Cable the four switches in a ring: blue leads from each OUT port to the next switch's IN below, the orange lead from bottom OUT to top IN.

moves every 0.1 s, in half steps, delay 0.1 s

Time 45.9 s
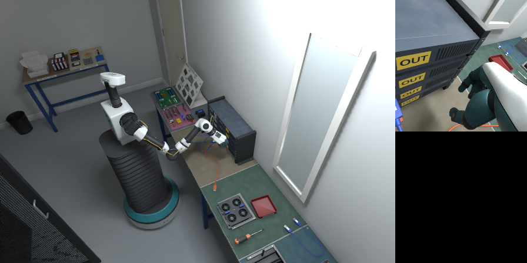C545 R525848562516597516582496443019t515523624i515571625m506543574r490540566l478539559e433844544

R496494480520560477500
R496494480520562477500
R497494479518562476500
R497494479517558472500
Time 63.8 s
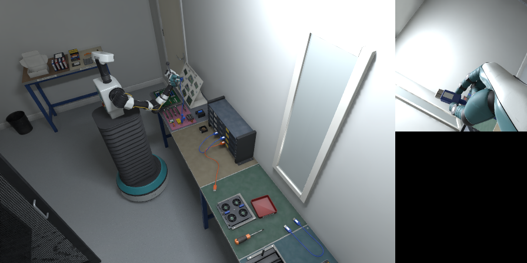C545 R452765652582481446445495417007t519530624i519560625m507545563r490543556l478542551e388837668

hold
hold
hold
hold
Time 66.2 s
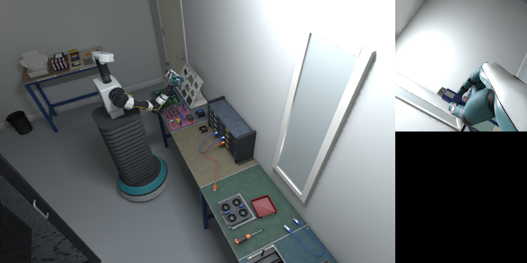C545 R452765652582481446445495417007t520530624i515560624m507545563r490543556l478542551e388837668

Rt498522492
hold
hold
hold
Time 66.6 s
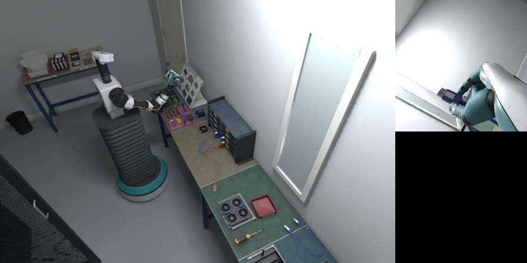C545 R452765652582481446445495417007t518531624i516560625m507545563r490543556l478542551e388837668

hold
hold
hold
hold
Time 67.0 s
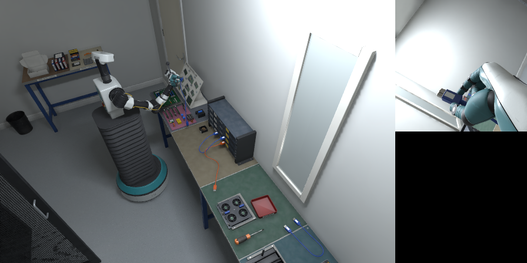C545 R452765652582481446445495417007t518531624i516560625m507545563r490543556l478542551e388837668

hold
hold
hold
Rt499521493i504477491
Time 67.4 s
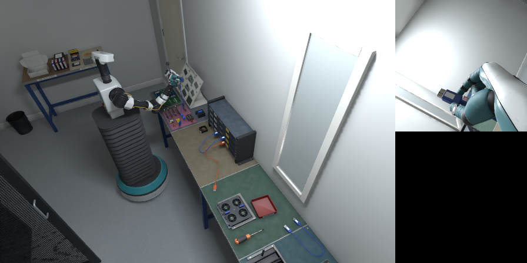C545 R452765652582481446445495417007t518531624i516560625m507545563r490543556l478542551e388837668

hold
hold
hold
Rt503523492
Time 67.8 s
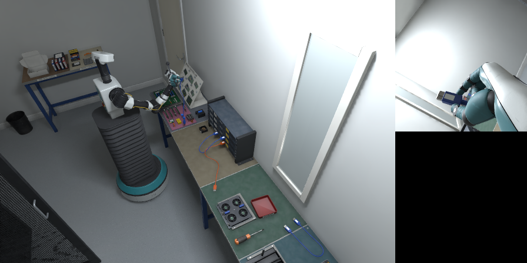C545 R452765652582481446445495417007t515530624i516560625m507545563r490543556l478542551e388837668

hold
hold
hold
hold
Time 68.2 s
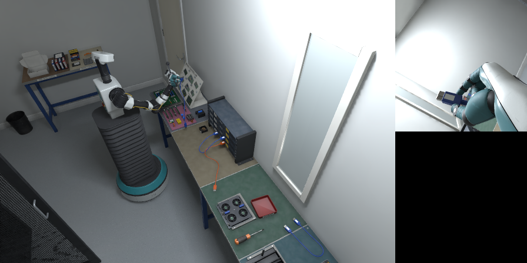C545 R452765652582481446445495417007t515530624i516560625m507545563r490543556l478542551e388837668

R496500502
R496520499
R501546493
R518568476
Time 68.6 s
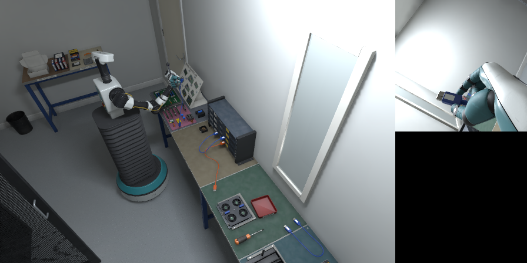C545 R452768652582481446445495417007t515530624i516560625m507545563r490543556l478542551e387838668

R536574457499502502500t504523492
R551566436491502516500t504516495i502485494
R560552422482500529500t504518494i502483493
R560540422474502541500t504521493i503480492
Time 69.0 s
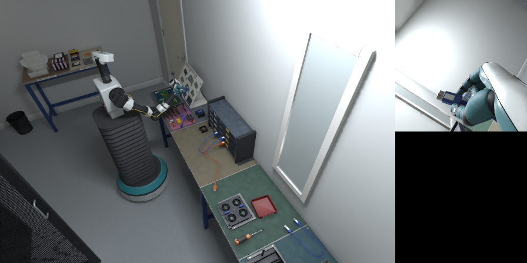C545 R462783641583485447445487418008t516530624i516560625m507545563r490543556l478542551e387845656

R558534428473502548500t503523492i504478491
R559536427480496549500t502523492
R562542421493488547500t501523492
R561548418502480547500
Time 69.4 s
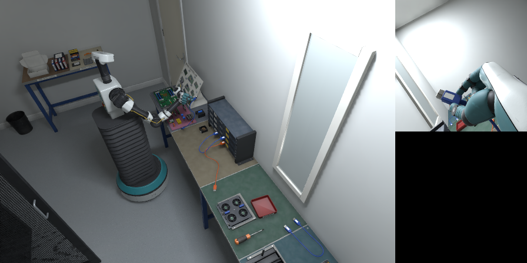C545 R474792626586502448453459422007t517530624i517560625m507545563r490543556l478542551e390848637

R560554422505474549500
R559558424503470551500
R558562425499468552500
R552564431499470552500
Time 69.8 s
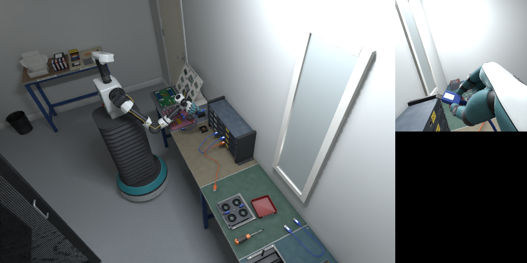C545 R489807607587537466490448415007t517530624i517560625m507545563r490543556l478542551e391847617

R551568436501470554500
R549570439508472552500
R547574440515474550500
R539574446531480543500
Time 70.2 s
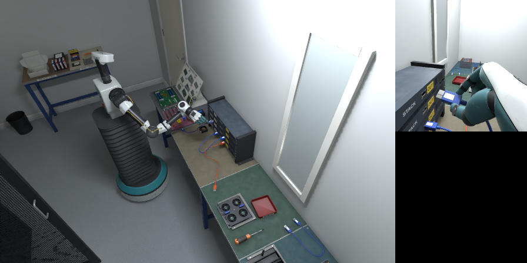C545 R500824594571568485527454416007t517530624i517560625m507545563r490543556l478542551e392840597

R535572454545488534500
R543568463548494524500
R552566471544496517500
R550546491529498509500
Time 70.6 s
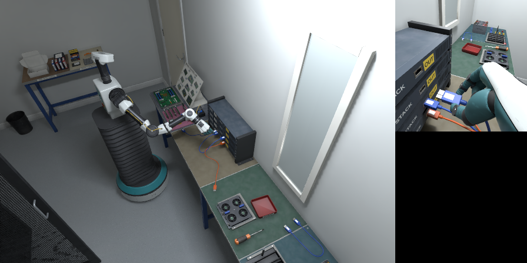C545 R508839586555583511541484410007t517530624i517560625m507545563r490543556l478542551e395831589

R542522507513500503500
R522506514
R505498510500500500500t503519494i502481493
Rt502512497i500488496
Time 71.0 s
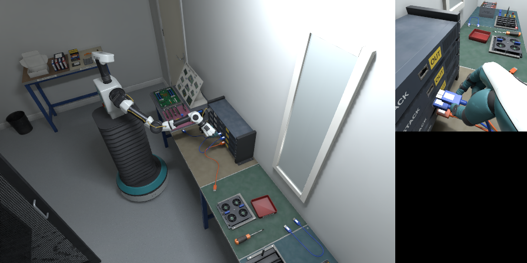C545 R517847586551583523543498410007t517530624i517560625m507545563r490543556l478542551e402829598

R496494499t502509498i500491497
hold
Rt500511497
hold
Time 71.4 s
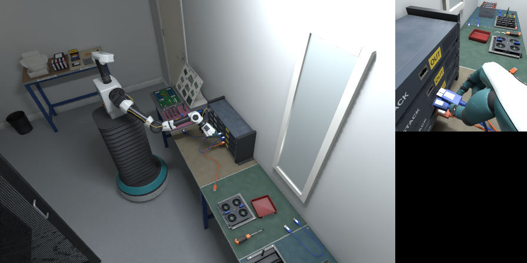C545 R517846586551583523543498409009t518529625i516560625m507545563r490543556l478542551e402829598

R497494503
hold
hold
R497496500
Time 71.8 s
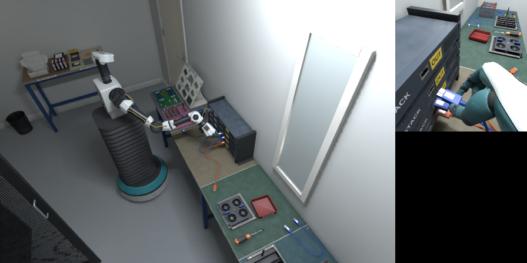C545 R517846586551583523542498409008t518529624i516560625m507545563r490543556l478542551e402828598

Rt499510497
R502494501497494500500
R510494504495486503500
R516494503495484503500
R517494505493488502500
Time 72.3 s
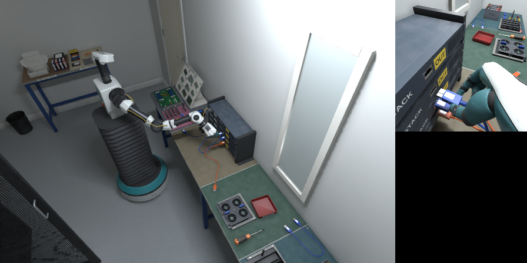C545 R519846586549584524548497412008t517529624i516561625m507545563r490543556l478542551e403828599

R513494506496492502500
R512494508
R506494505
hold
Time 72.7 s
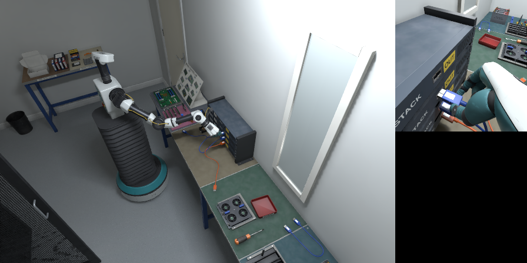C545 R522846587546585524552496415008t517529624i516561625m507545563r490543556l478542551e407825604

Rt500513497i502488496
Rt500515496i502485495
Rt500517495i503483494
Rt501519493i503481492
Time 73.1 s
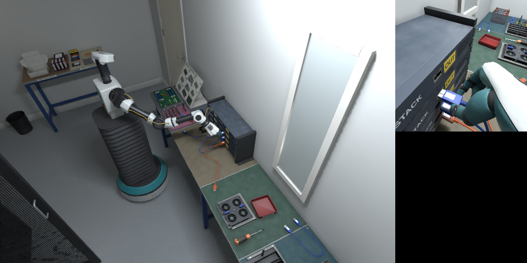C545 R522846587546585524552495415008t516530624i516561625m507545563r490543556l478542551e407824604

Rt502522493i504478491
Rt502522492i504477490
hold
R499496504t501522492
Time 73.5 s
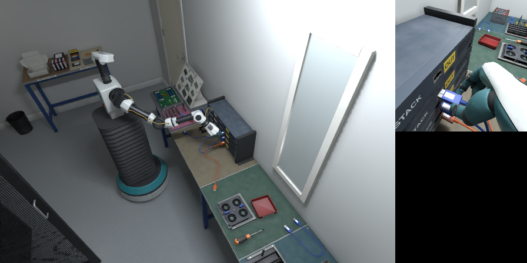C545 R522846587546585524552495415007t518530624i522560625m507545563r490543556l478542551e407824604

hold
hold
hold
hold
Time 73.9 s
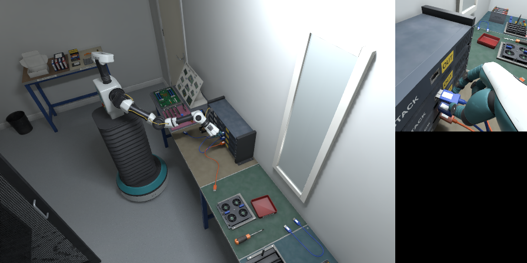C545 R522846586546585524552496414007t520530624i526560625m507545563r490543556l478542551e407824604

Rt499523492i494477489
R501494511t500526490i495474487
R501496514t502531487i498469483
R502500515i503469484
R505500515t504532486i505471485
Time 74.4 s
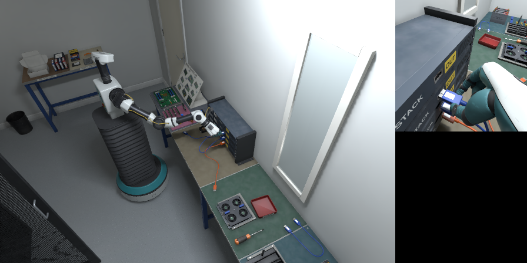C545 R523846588546585524552496415007t517530624i516560625m507545563r490543556l478542551e407824605

R512498516
R515498519
R517498523
R514500520
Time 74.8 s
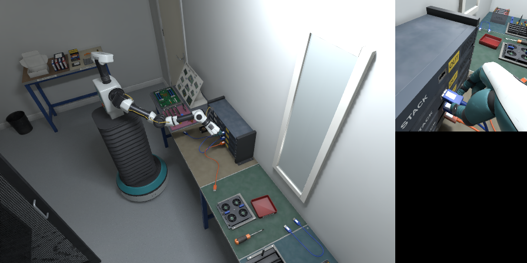C545 R524846588546585524552495415007t517531624i516560625m507545563r490543556l478542551e409823608

Rt502531487i506469485
hold
hold
R508500518
R507500517
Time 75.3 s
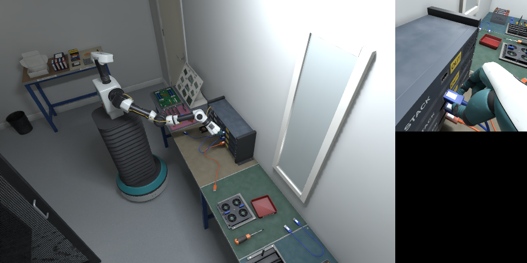C545 R524846589546585523552495414006t515532624i515561625m507545563r490543556l478542551e410822609

R501500511
R496500505
R493500502
R490500502
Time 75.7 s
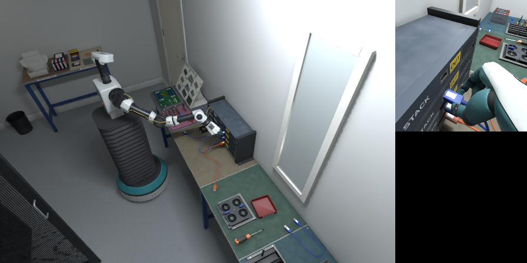C545 R524846589547585524552495415006t516532624i515562625m507545563r490543556l478542551e409823608

hold
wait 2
Rt500517494i503481493
Rt500502500i500498500
R493500502t500498500i500502500
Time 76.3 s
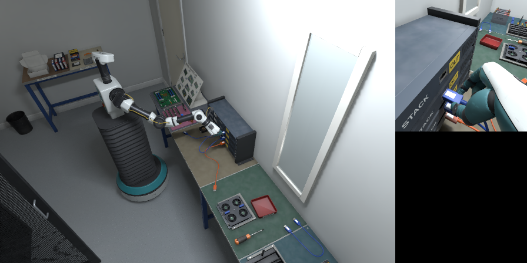C545 R524846589547585524552495415007t517532624i515562625m507545563r490543556l478542551e408824606

Rt500496500i500503500
Rt499492500i500506500m500500502r500499502l500499501
Ri500507499m500499505r500498504l500498504
Rt499496500i500504499m500500506r500499503l501497504
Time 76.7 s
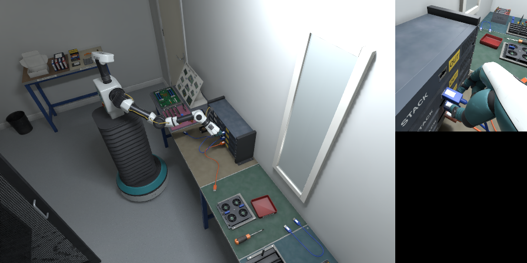C545 R523847589547585524553495415015t516526624i515568626m507545564r490542557l478541551e408824606

Ri500501500m499500506r500499506l501499505
Rm499500506
Rm500500502l500500503
Rm500500502r500500502
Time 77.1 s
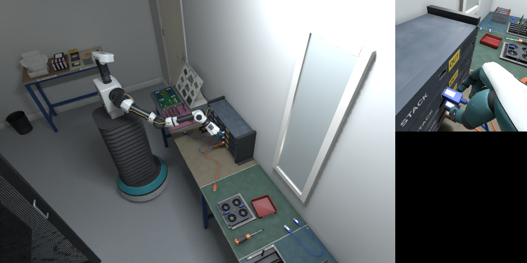C545 R523847589547585524552496415019t516524624i515571625m506544572r490541563l479540557e408824606

Rm500500502r500500502l500500502
hold
Rr500500502
Rm500499501
R494494500
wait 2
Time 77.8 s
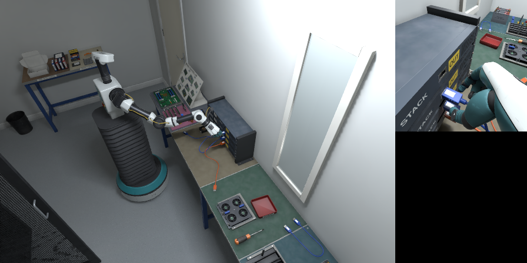C545 R523847589547585524552495415018t516524624i515571626m506543574r490541566l478539559e408824606

hold
R484476497
R470458495498498499500t499499501
R447456509492486503500
R430468529483472507500
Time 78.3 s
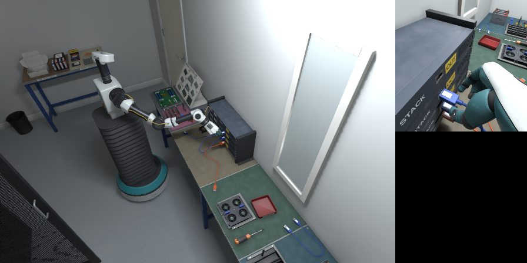C545 R521843588547585524553495415019t516523624i515571626m506543574r490541566l478539559e406825602

R428482543474458509500
R438492546467448511500
R448498544464444511500
R450498541467444511500
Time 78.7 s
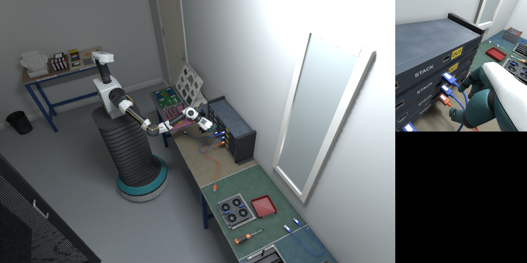C545 R507839595536591519574485435019t515522625i515571626m506543574r490541566l478539559e396828587

R447500542471442515500
R442500545476440519500i500501500
R439500548480440523500
R437500551483438522500
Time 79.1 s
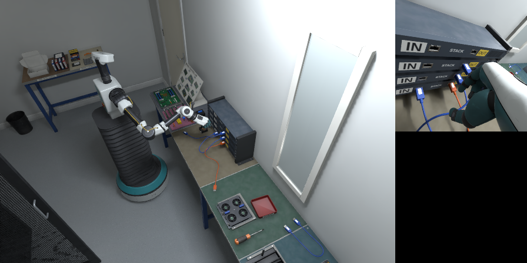C545 R495840604520598510595483475019t515522625i515571626m506543574r490541566l478539559e390821574

R437504551487438523500
R438508549492438525500
R437514551499438523500
R434524554504438522500
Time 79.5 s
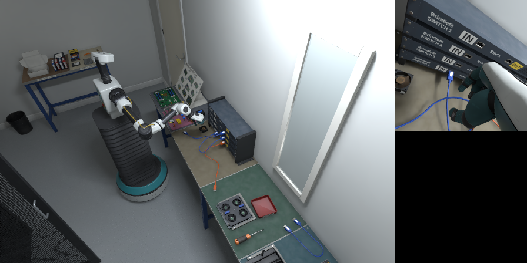C545 R481842614500600503598499520020t515522625i515572626m506543574r490541566l478539559e388809566

R434542551516442525500
R436560548527446527500
R446574537538466526500
R455586530548486527500
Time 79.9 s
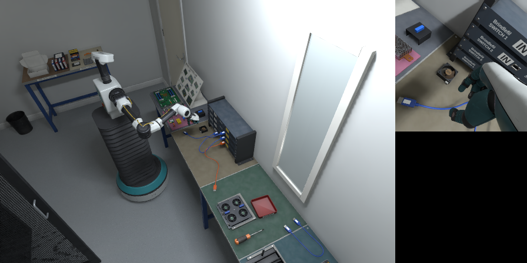C545 R468849623483598506582510556020t515522625i515572626m506543574r490541566l478539559e388806564

R465592522545496521500
R469588520538496515500
R478572516525494508500
R489550509510494504500
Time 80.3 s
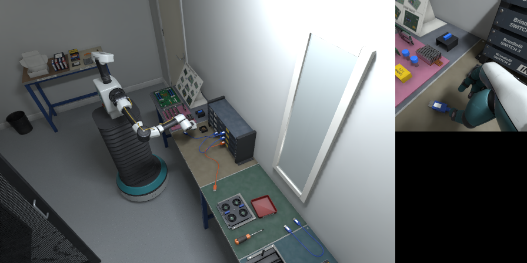C545 R458870631464586536573502568020t515522625i515572626m506543574r490541566l478539559e384817567

R495526506503496500500
hold
R497498500500500500500
R498496499
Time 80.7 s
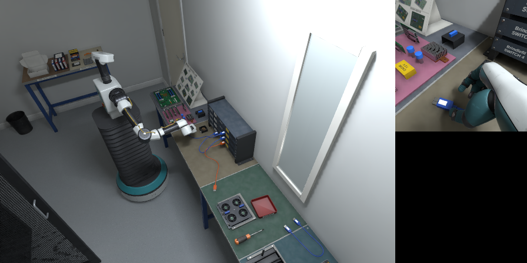C545 R456878632462584539571499571020t515522625i515572626m506543574r490541566l478539559e383824570

hold
hold
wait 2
R500498503
hold
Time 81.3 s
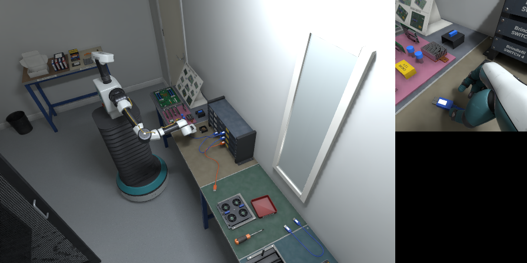C545 R456878632462584539571499571020t515522625i515572626m506543574r490541566l478539559e383824570

hold
hold
R491512508
R483530517
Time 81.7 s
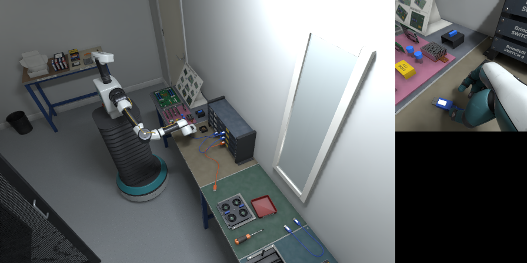C545 R457878632462584539571499571020t515522625i515572626m506543574r490541566l478539559e384825571

R479540521502500501500
R483540520
R488538514
R495530506
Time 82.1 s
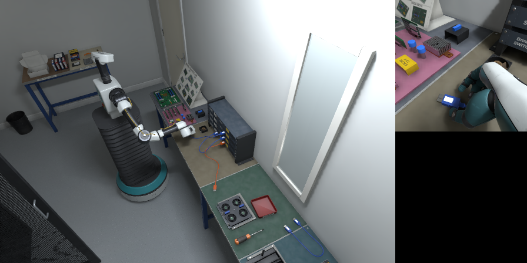C545 R453885635461583540571499571020t515522625i515572626m506543574r490541566l478539559e381831574

R497514503
hold
R496502502t499507500i500495500
R496502502502500501500
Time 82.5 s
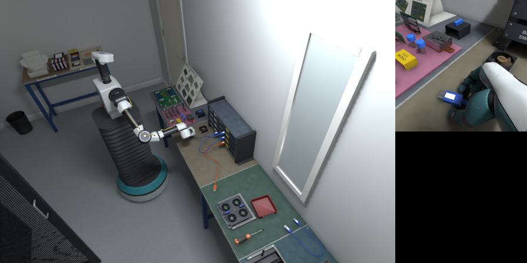C545 R453890636461583540571499571020t516522625i515572626m506543574r490541566l478539559e380834576

R497502503i500495500
R499502504500500500500t499508499i500494500
Rt499509499
Ri500494500
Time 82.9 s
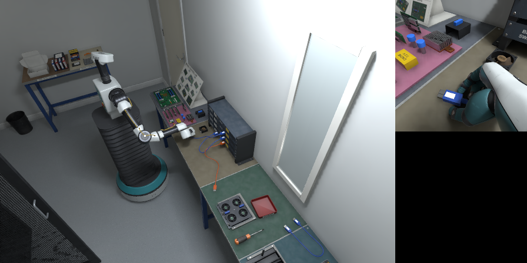C545 R453890636460583539571500571015t517524626i516566626m506543574r490541566l478539559e381834576

Rt498507499i500494500
Ri500496499
Rt499512496i501490496m500500498r500500498l501500499
Rt501518494i503484494m500500497r500500497l501500497
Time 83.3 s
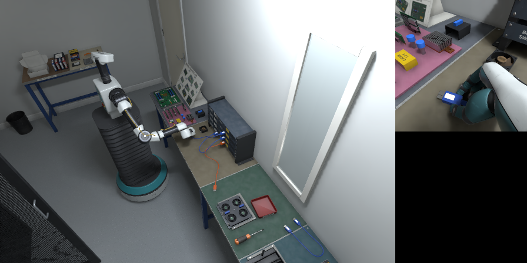C545 R453890636461583540571499571008t516529625i515562626m506543574r490541566l478539559e381834576

Rt501519494i503483494m500500497
Rt500519494m500500497r500500497l500500497
Rm500500497r500500497
Rm500500497r500500497l500500498
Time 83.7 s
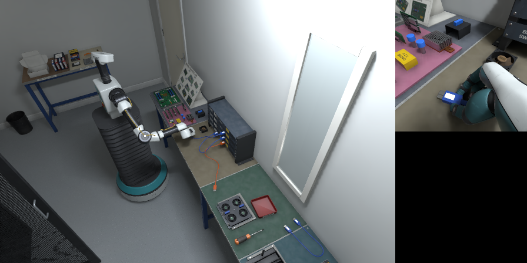C545 R453890636461583540571500571007t517530625i516561625m506543570r490541562l479540556e381834576

Rm500500497r500500497l501501498
R497488503
R499464502496504502500m500500497r500501497l500501498
R507434495484506500500t501516495i502486495m500500497l500500498
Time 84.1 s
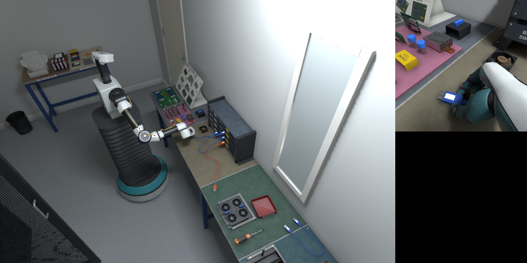C545 R453888636460583540571500571007t516531625i516561625m506544567r490541559l479540553e381834576

R518412489468506494500t501511497i501491497m500500497r499501498l500500498
R529412483457512491500t502513497i502489497m500501498r499501498l500501499
R538424475454526489500t502514496i502487496
R544442472461538487500t502516495i503485495m500501499r500501499
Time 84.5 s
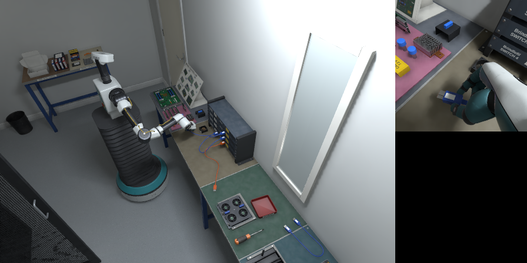C545 R456874633465591524575511565007t516531625i515562626m506544564r490542557l479541551e383824570

R545458470471548488500t502517495i503482494r500501499
R542470470479554487500t502517494i503481493
R541476469486558485500
R539478471492558485500i502482493
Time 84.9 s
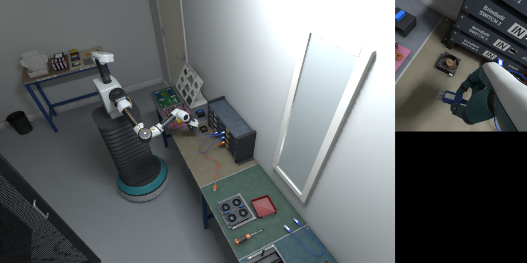C545 R468864625481598511595515528007t516531624i516562626m506545563r490543556l478542551e384824571

R535482472496558483500
R537484474500558482500
R537486474503558479500
R535486475506556478500
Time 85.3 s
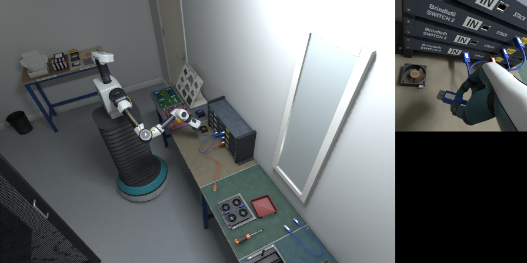C545 R477861619499599515599503485007t516531624i516561625m507545563r490543556l478542551e384829574

R535488478510556480500
R537490479513556479500
R538492481516556479500
R537492485519554485500
